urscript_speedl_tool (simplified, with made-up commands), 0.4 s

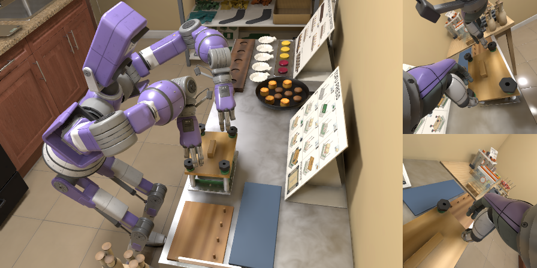R -93 775 794, 0 100 0, 10 0 -100, 42, tips 15 18 124, 24 75 125, 7 76 125, -10 40 66. L 0 775 956, 1 100 0, -10 0 100, 43, tips 15 -18 124, 23 -76 126, 6 -76 125, -10 -40 66. Base. Camera 936, -7 65 76, 99 10 0

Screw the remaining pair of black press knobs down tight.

right: speedl(in_tool([0.085, 0.033, -0.006, 0.01, 0.01, -1.58]), a=5)
right: rq_move(141)
right: set_thumb([0.000, 0.000, 0.000])
right: set_index([0.000, 0.000, 0.000])
right: set_middle([0.000, 0.000, 0.000])
right: set_ring([0.000, 0.000, 0.000])
left: speedl(in_tool([0.085, 0.036, -0.004, -0.01, 0.02, -1.57]), a=5)
left: rq_move(141)
left: set_thumb([0.000, 0.000, 0.000])
left: set_index([0.000, 0.000, 0.000])
left: set_middle([0.000, 0.000, 0.000])
left: set_ring([0.000, 0.000, 0.000])
set_base([0.000, 0.000, 0.000])
